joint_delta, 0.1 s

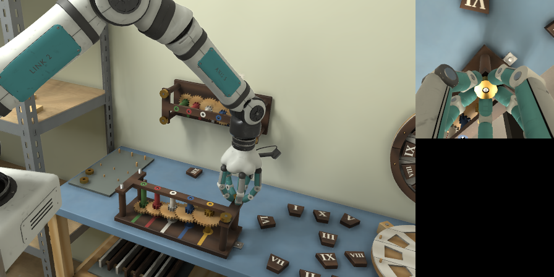R joints 51 44 91 0 45 158, 428 -460 126, 0 0 -100, -88 48 0, 22, tips 0 -19 146, 19 -6 147, 12 16 147, -10 16 146, -17 -5 146. Torso joints 778. Base. Camera -422 -462 688, 90 10 -43, 14 -99 6

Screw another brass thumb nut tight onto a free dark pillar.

R501500500507501634501t500501499i500500499m500501500r500501500l499500500 B500500500
